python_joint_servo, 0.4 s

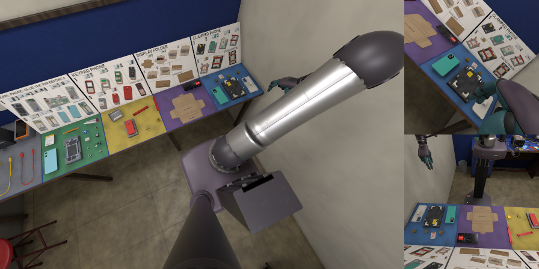R joints 86 44 13 89 35 55 -114, 277 -447 302, 0 0 -100, 97 25 0, 82, tips 15 0 125, 24 96 126, 6 98 126, -10 40 65, -21 39 59. Torso joints 874. Base. Camera -8 129 932, 33 -14 -93, -39 -92 0
arm.servo_j([1.499, 0.766, 0.219, 1.545, 0.617, 0.956, -1.982])
arm.gripper.move(0.082)
arm.move_thumb(0.015, 0.000, 0.125)
arm.move_index(0.024, 0.096, 0.126)
arm.move_middle(0.006, 0.098, 0.126)
arm.move_ring(-0.010, 0.040, 0.065)
arm.move_little(-0.021, 0.039, 0.059)
torso.move(0.874)
base.move(0.000, 0.000, 0.000)

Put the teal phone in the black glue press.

arm.servo_j([1.447, 0.832, 0.290, 1.658, 0.457, 0.984, -2.269])
arm.gripper.move(0.088)
arm.move_thumb(0.015, -0.004, 0.124)
arm.move_index(0.024, 0.099, 0.126)
arm.move_middle(0.006, 0.098, 0.125)
arm.move_little(-0.021, 0.039, 0.060)
